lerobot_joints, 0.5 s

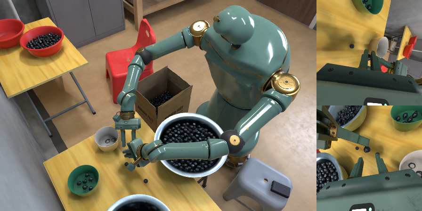R joints 96 30 -75 77 -111 50 -14, 769 -68 615, 40 60 -69, 69 -70 -20, 36. L joints 102 8 -73 47 -102 58 -166, 805 -28 627, 29 -65 -71, -7 -75 66, 9. Torso joints 15. Camera 1017 454 1580, -40 -50 -77, -79 61 2
{"right_j1.pos": 96.4, "right_j2.pos": 30.4, "right_j3.pos": -75.0, "right_j4.pos": 77.4, "right_j5.pos": -111.4, "right_j6.pos": 49.7, "right_j7.pos": -13.6, "right_grip.pos": 33, "left_j1.pos": 101.7, "left_j2.pos": 7.9, "left_j3.pos": -72.6, "left_j4.pos": 47.2, "left_j5.pos": -102.3, "left_j6.pos": 58.0, "left_j7.pos": -166.4, "left_grip.pos": 8, "t1.pos": 15.1}

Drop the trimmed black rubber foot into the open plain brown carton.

{"right_j1.pos": 97.3, "right_j2.pos": 25.7, "right_j3.pos": -75.0, "right_j4.pos": 71.1, "right_j5.pos": -110.1, "right_j6.pos": 50.0, "right_j7.pos": -16.1, "right_grip.pos": 33, "left_j1.pos": 101.7, "left_j2.pos": 7.9, "left_j3.pos": -72.6, "left_j4.pos": 47.2, "left_j5.pos": -102.2, "left_j6.pos": 58.0, "left_j7.pos": -166.4, "left_grip.pos": 0, "t1.pos": 15.1}
